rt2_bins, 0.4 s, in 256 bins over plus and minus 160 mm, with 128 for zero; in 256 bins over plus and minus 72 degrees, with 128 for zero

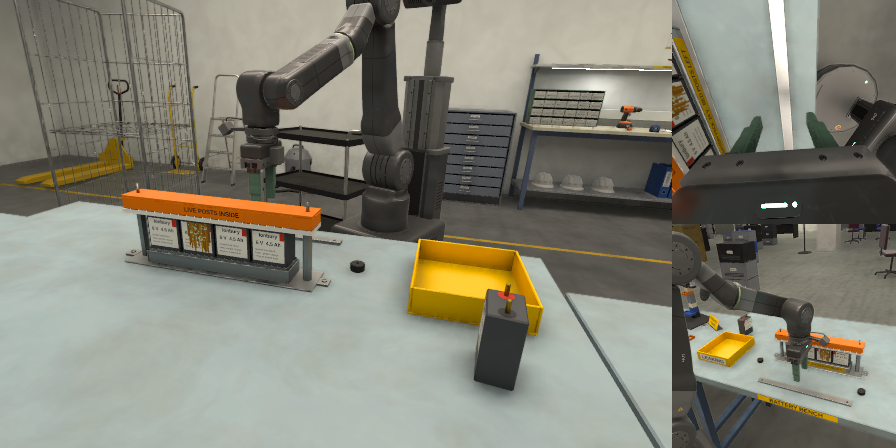R 492 -61 90, 0 0 -100, -92 -40 0, 64. Base. Camera 1039 566 321, -75 -58 -33, -62 78 3

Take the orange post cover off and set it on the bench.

0 164 143 176 128 128 128 108 128 128 128
